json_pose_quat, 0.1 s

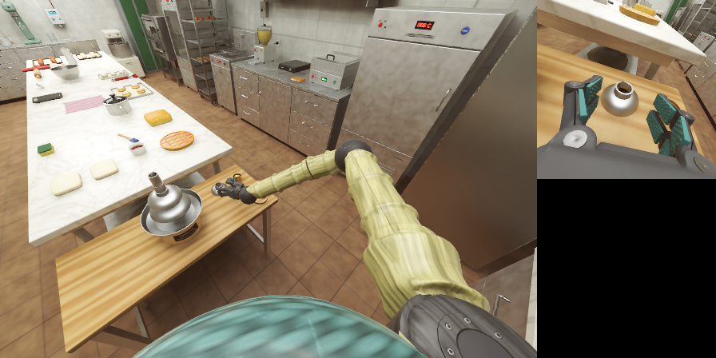R 913 -23 91, 82 41 -41, 45 -89 0, 82. Camera 129 -26 865, 69 -22 -69, -30 -95 0
{"arm": {"position": [0.913, -0.023, 0.091], "rotation": [0.123, -0.818, -0.194, -0.528], "gripper": 0.082}}

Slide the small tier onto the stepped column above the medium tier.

{"arm": {"position": [0.918, -0.020, 0.089]}}
